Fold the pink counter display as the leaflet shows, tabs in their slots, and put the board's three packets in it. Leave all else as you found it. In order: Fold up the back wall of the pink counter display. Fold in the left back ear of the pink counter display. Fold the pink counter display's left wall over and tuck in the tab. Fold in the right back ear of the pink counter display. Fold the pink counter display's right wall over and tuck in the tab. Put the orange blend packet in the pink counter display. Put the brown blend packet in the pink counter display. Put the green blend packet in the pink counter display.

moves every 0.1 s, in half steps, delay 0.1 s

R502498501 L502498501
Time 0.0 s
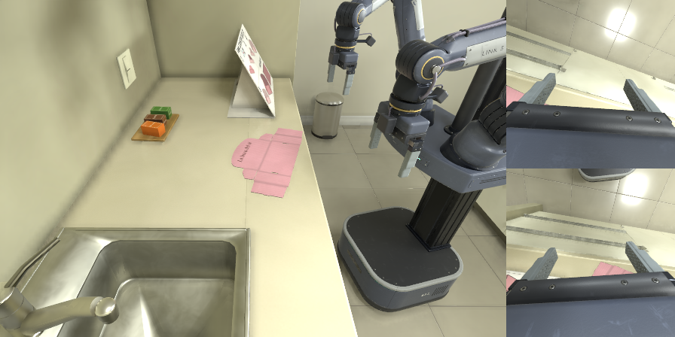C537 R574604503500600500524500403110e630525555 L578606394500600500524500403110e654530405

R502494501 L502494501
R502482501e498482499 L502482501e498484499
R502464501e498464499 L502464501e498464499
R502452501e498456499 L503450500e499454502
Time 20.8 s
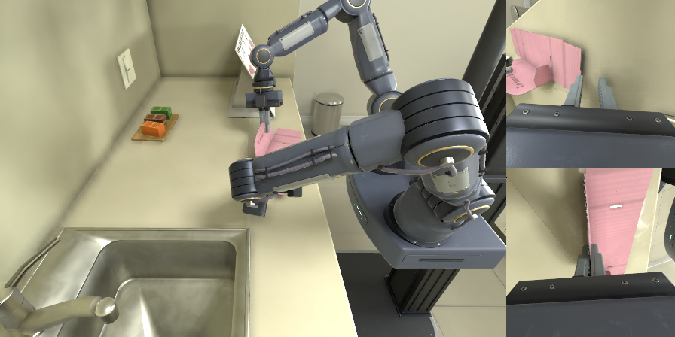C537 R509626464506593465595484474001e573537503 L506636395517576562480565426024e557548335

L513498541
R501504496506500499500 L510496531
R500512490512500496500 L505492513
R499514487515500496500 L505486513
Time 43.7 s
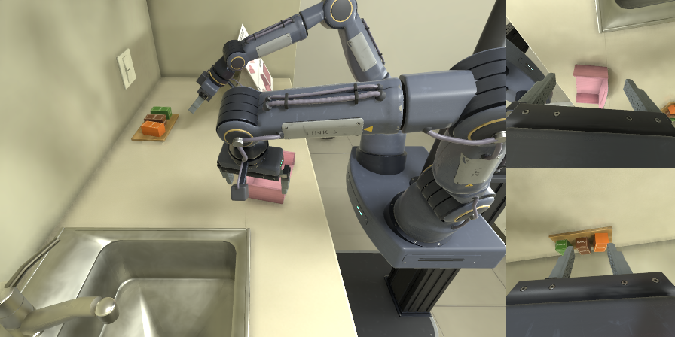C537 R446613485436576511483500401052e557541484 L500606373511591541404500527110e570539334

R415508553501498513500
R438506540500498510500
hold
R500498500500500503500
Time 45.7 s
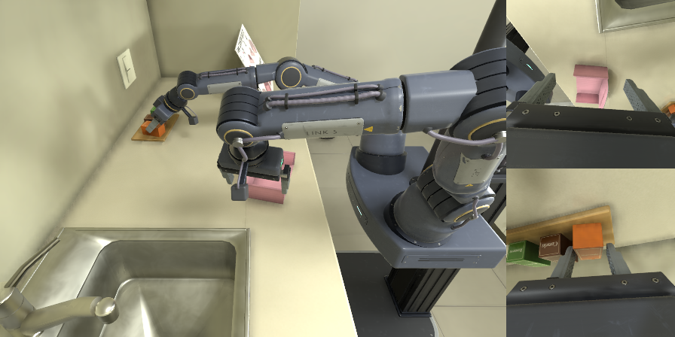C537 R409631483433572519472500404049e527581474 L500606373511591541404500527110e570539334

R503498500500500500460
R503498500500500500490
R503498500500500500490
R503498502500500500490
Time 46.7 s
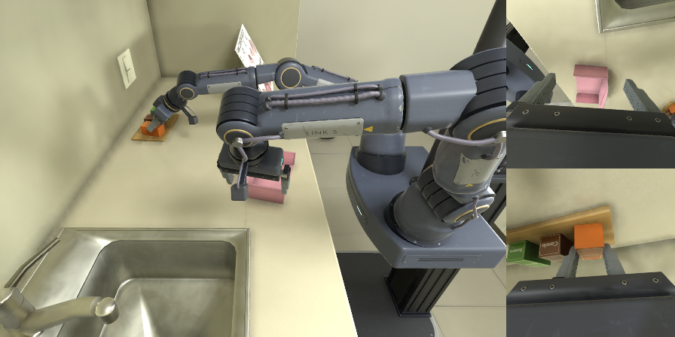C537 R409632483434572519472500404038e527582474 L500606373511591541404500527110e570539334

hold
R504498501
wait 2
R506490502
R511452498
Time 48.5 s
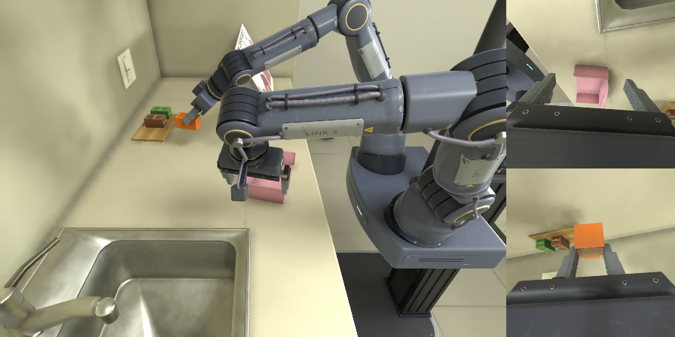C537 R451608452433572519472500404038e560538461 L500606373511591541404500527110e570539334

R586482436
R585486437
R586488436
R588490437
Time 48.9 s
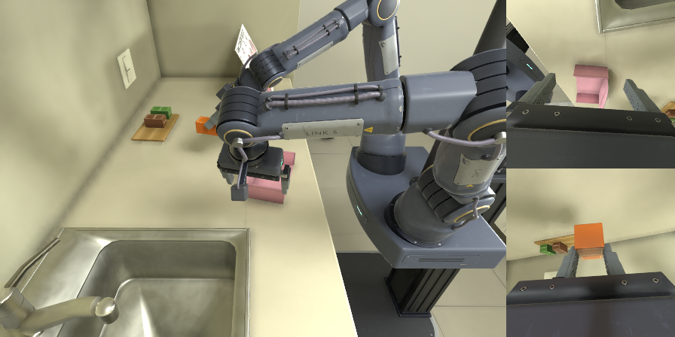C537 R470605438433572519472500404038e573531456 L500606373511591541404500527110e570540334

R588492437
R585494437
R585492437
R587494439
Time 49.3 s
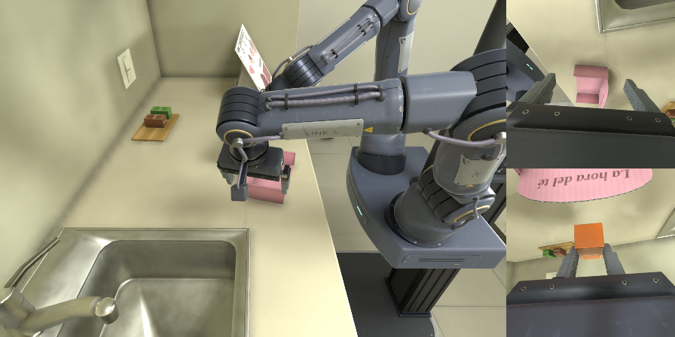C537 R489603424433572519472500404038e586527453 L500606373511591541404500527110e570540334

R588494437
R584504439
R574522447
R550552464
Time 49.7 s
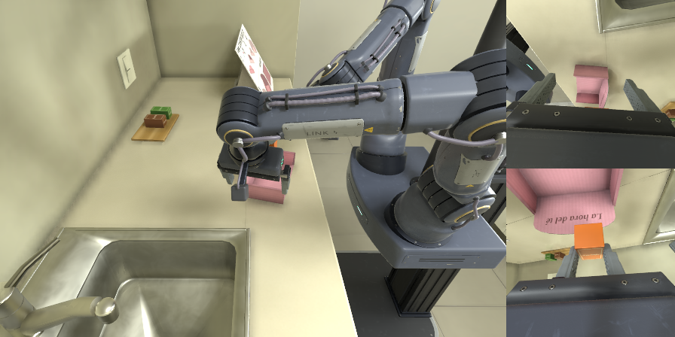C537 R507604411433572519472500404038e595526450 L500606373511591541404500527110e569540334

R519582487
R502572501500498500500
R499532504
R503504502
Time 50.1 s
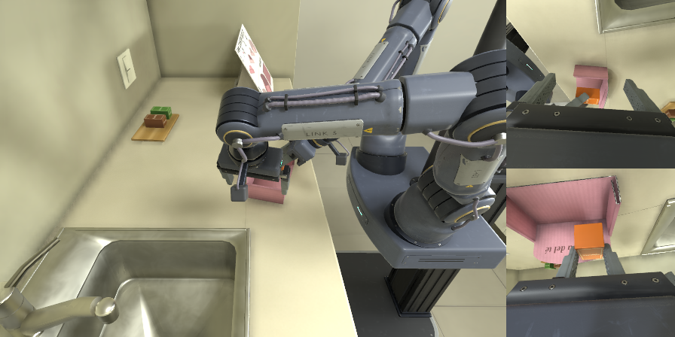C537 R510618407433572520472501404038e596529440 L500607373511591541404500527110e569540334

hold
hold
R499514502
R496538502
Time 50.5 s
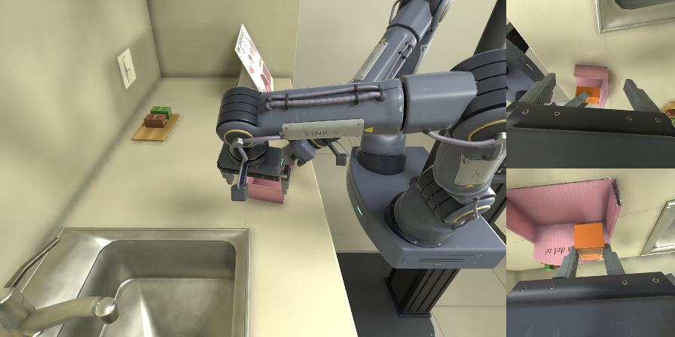C537 R511618407433572519473500404038e596529440 L500606373511591541404500527110e569540334

R493554503
R493558503
R495548504
R499534504
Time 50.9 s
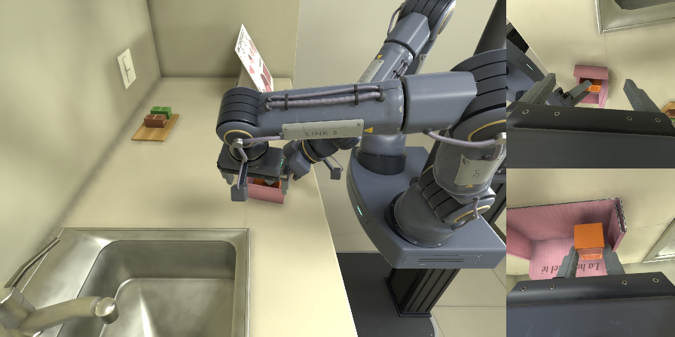C537 R509630407433572519473501404038e594533432 L500606373511591541404500527110e569540334

R503516502
R503506502
hold
hold
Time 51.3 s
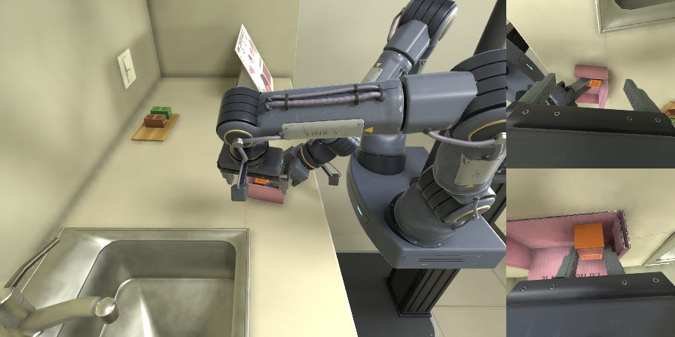C537 R509634408433572519473500404038e593535428 L500606373511591541404500527110e569540334

R502498501
hold
hold
R500498503
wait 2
R502498501500502500515
R502498501500502500506
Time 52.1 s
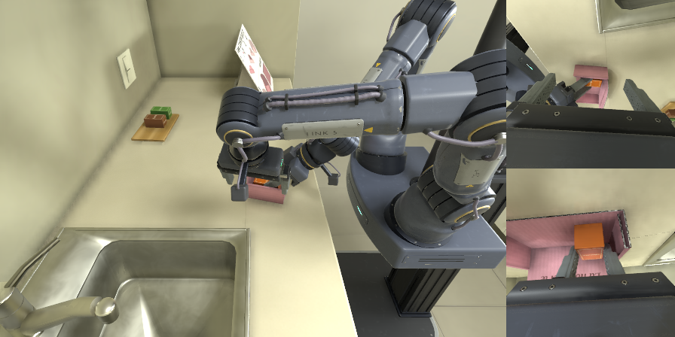C537 R508633408433572519472500404038e593535428 L500606373511591541404500527110e569540334

R502498501500500500500
hold
hold
hold
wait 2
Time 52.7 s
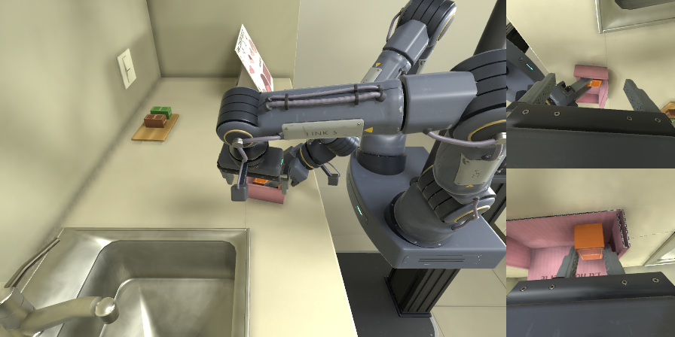C537 R508633408433572520472500404039e593535428 L500606373511591541404500527110e569540334

hold
R507472500
R514428498
R516400499499498502500
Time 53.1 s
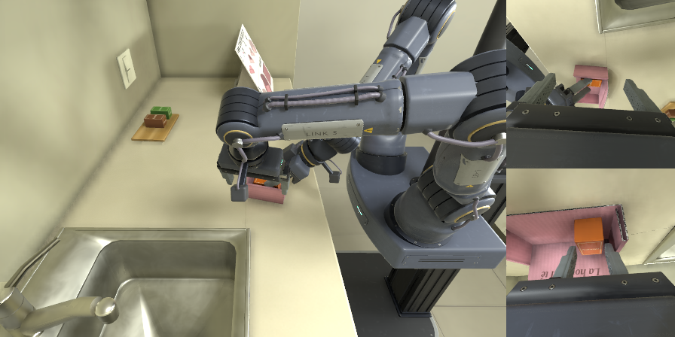C537 R509629407433572520472501404044e593534430 L500606373511591541404500527110e569540334

R510392502499496502508
R488418521502496501500
R457454548502496501500
R436482567500494503500
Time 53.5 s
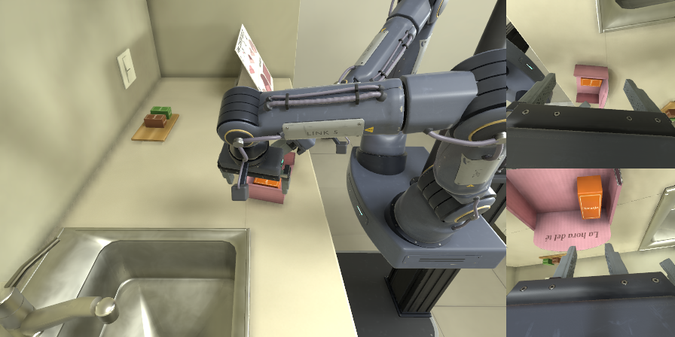C537 R508610410432571518475500403044e597527445 L500606373511591541404500527110e569540334

R428496574500494503500
R429502577500496503500
R428504579500496503500
R429502577499494502500
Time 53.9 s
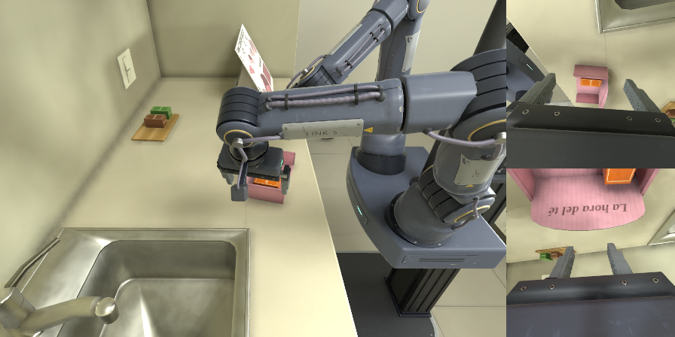C537 R492609426431570516479500402052e590526452 L500606373511591541404500527110e569540334

R427502576499494502500
R430504576500496503500
R430504576500496503500
R430504576500494503500
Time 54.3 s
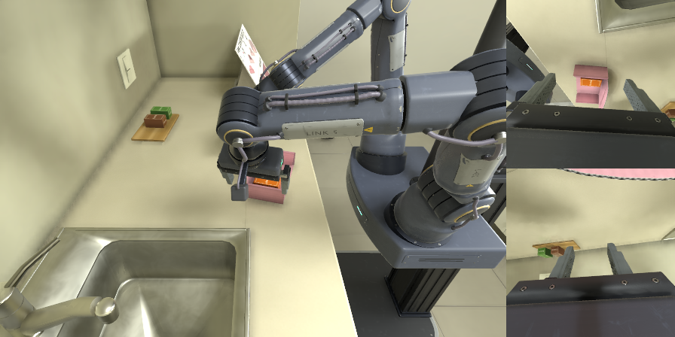C537 R476610443429570513482500402052e581528459 L500606373511591541404500527110e570540334

R430506576
R429508577500496503500
R431508574499496502500
R430508576499496502500
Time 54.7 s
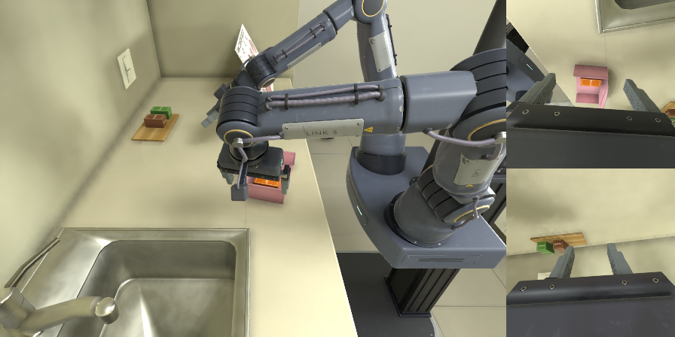C537 R460612459428569511486500401052e570531466 L500606373511591541404500527110e570540334

R429510577500496503500
R430510576500496503500
R431510574499496502500
R430512576499496502500
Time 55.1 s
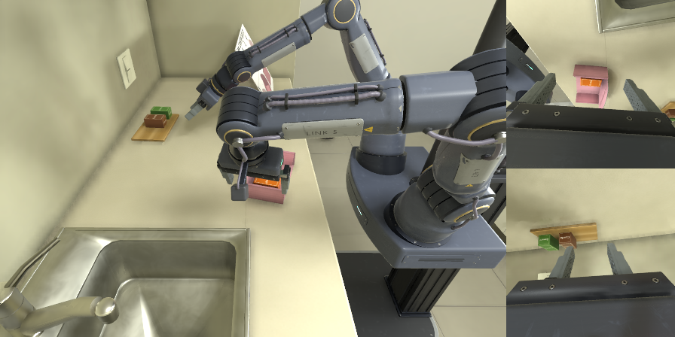C537 R444614475427568509489500401052e558539478 L500606373511591541404500527110e570540334

R430512573500496503500
R428510574
R431510571500496503500
R449508555
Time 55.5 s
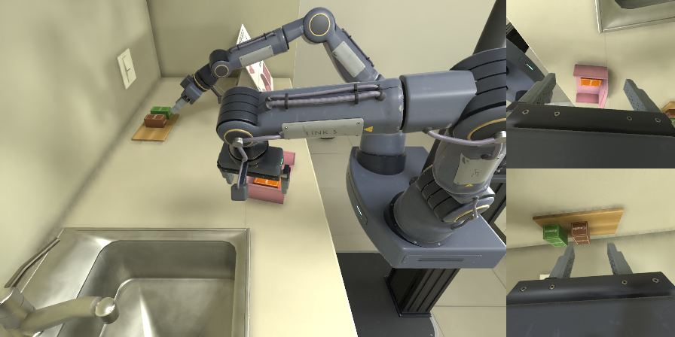C537 R428617492427568507491500400052e547551491 L500606373511591541404500527110e570539334

R479504527
hold
hold
hold
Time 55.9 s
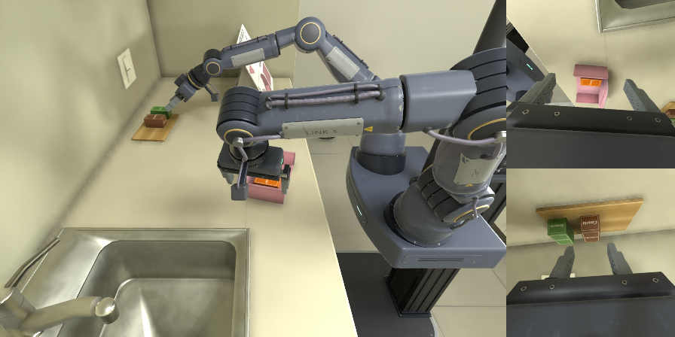C537 R423618497426567506492500400052e543559496 L500606373511591541404500527110e570539334

hold
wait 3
R463512501
R426528504
R429546507
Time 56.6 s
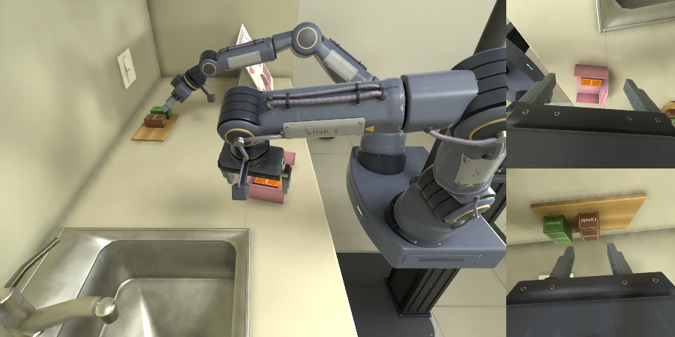C537 R417620497426567506492501400052e540562495 L500606373511591541404500527110e570539334

R451550507
R478540504
R496530499
R503514500
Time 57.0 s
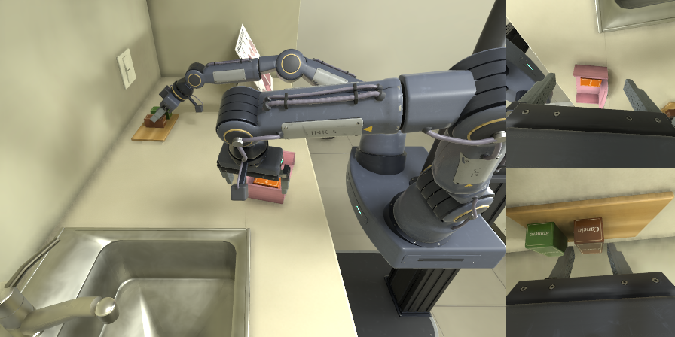C537 R408630498426567506492500400052e530581491 L500606373511591541404500527110e570539334

hold
hold
R503498500500500500460
R503498500500500500460
R503498500500500500460
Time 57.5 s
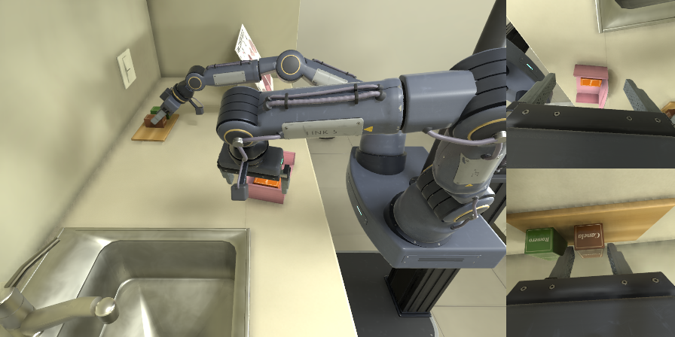C537 R408631498426567506492500400052e529582492 L500606373511591541404500527110e570539334

R503498500500500500460
R503498500500500500490
R503498500500500500490
R503498500500500500490
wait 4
R510454497
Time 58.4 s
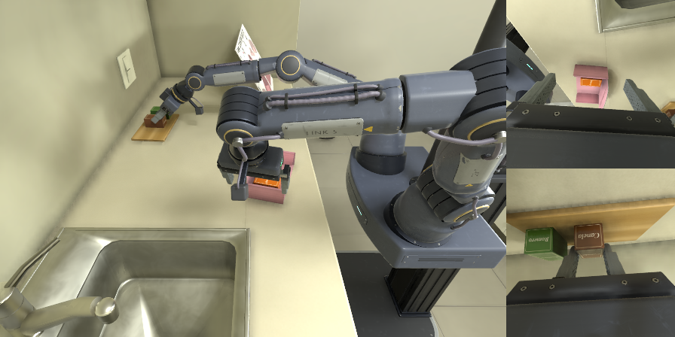C537 R408631498426567506492500400038e529582491 L500606373511591541404500527110e570539334

R517416493
R540420474500502500500
R561454458500504500500
R574468447500504500500
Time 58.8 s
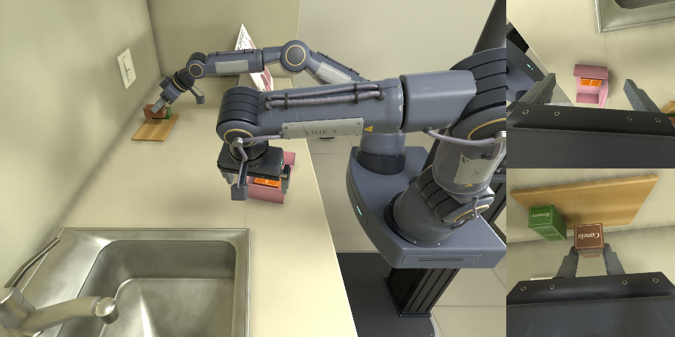C537 R412619496426567507492500400038e533571491 L500606373511591541404500527110e570539334

R582476442500504500500e557412478
R583480441500504500500
R586480440498504499500
R586480440500506497500
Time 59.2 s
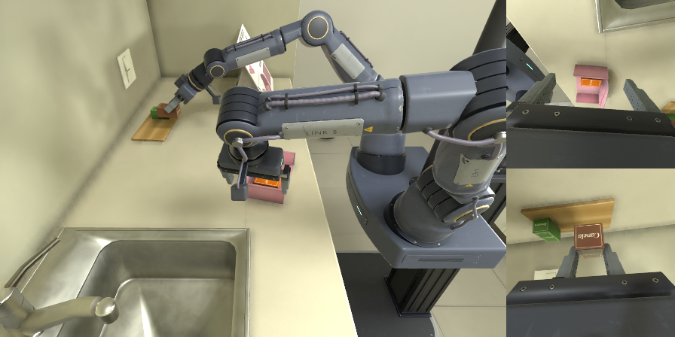C537 R428614483426566509488500401038e547551486 L500606373511591541404500527110e570540334

R583480441
R581480440500504500500
R581480440500506500500
R583480441501506498500
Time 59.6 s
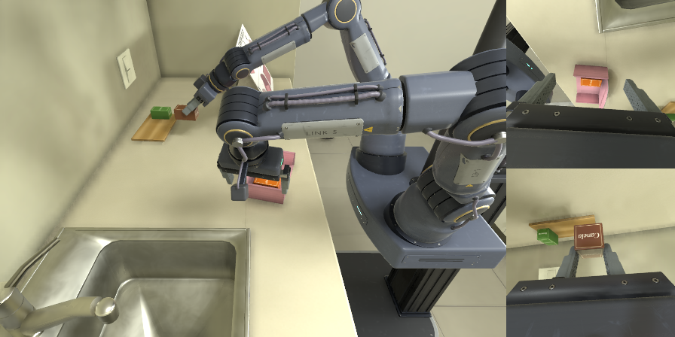C537 R447609470426567511485500401038e560537476 L500606373511591541404500527110e570540334

R583482441501504498500
R584484439500504500500
R582486438500506500500
R582488438
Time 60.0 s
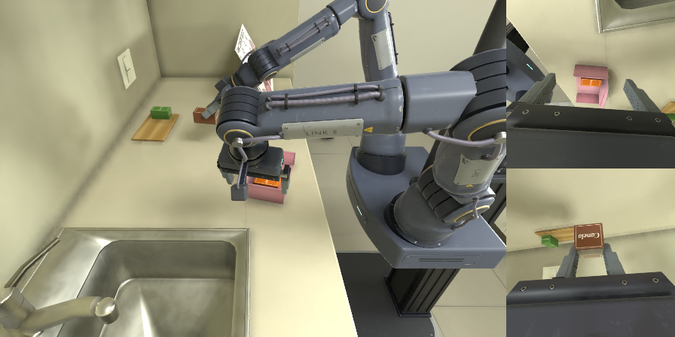C537 R465606457427567514482500402038e574529469 L500606373511591541404500527110e570540334

R583490441501504498500
R583490441501506498500
R584492439
R585494437502504501500
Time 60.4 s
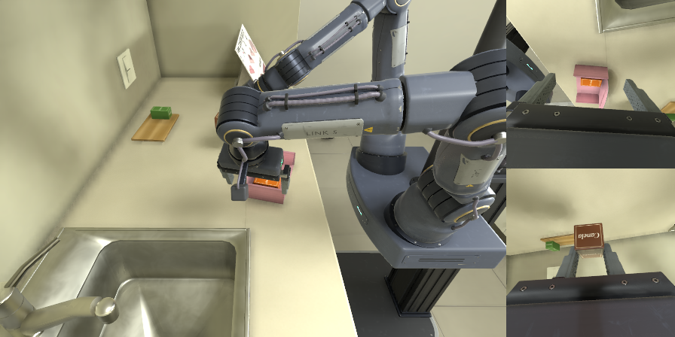C537 R483604444428567516478500402038e586526465 L500606373511591541404500527110e570540334

R584494439500506500500
R585492437
R583494441500504500500
R578510445500504500500
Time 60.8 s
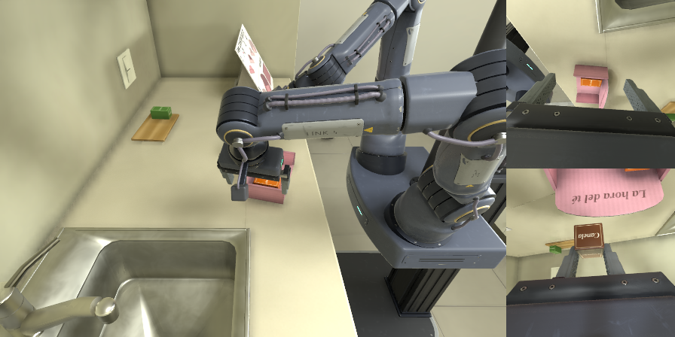C537 R501602431428567518475500403038e595524464 L500606373511591541404500527110e569540334

R565530453501504498500
R538560470
R512582489
R502566501500500500500
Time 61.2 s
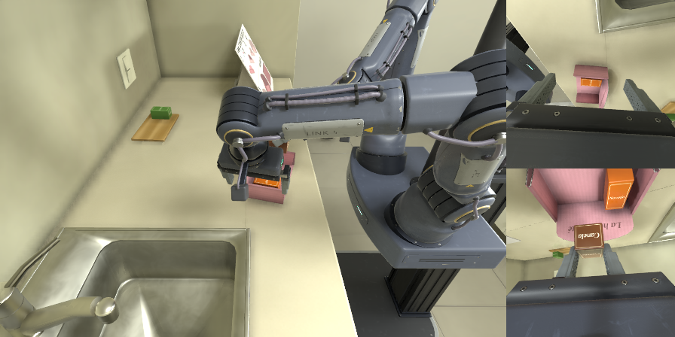C537 R514609420429567521472500404038e599524456 L500606373511591541404500527110e569540334

R500524503
hold
hold
hold
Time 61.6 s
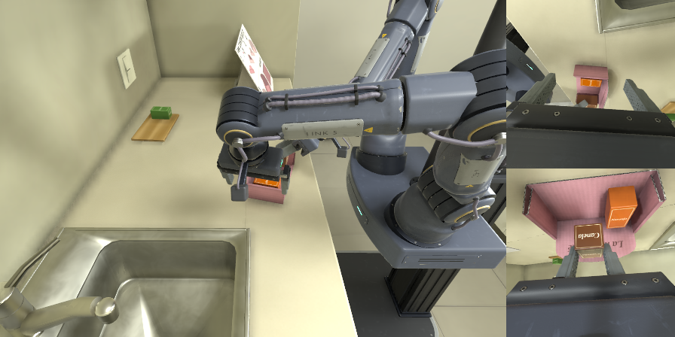C537 R514618420429567521472500404038e597526450 L500606373511591541404500527110e569540334

hold
hold
R502498504
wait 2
R502498501
